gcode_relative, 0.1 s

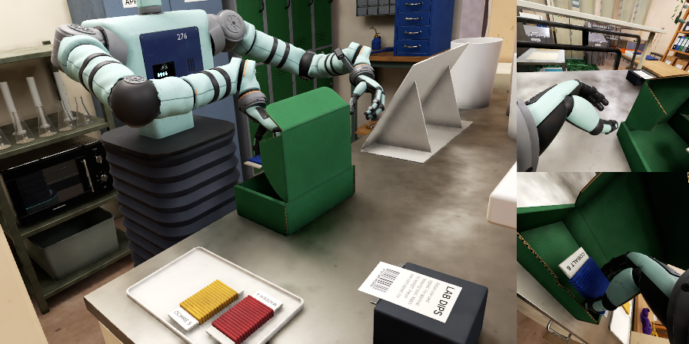R 412 -25 121, -1 -25 -97, 100 -4 0, 51, tips 12 6 105, 18 70 106, 3 70 105. L 519 202 181, -1 -79 -62, -100 -1 2, 30, tips 13 -18 105, 18 -61 105, 4 -60 105. Base. Camera 1008 -653 456, -65 65 -39, 73 68 -9

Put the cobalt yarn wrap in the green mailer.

T1 G91 G1 X14.3 Y8.1 Z-12.4 A0.0 B0.0 C-0.2 S36.2
T2 G91 G1 X0.0 Y0.0 Z0.0 A0.0 B0.0 C0.0 S30.5
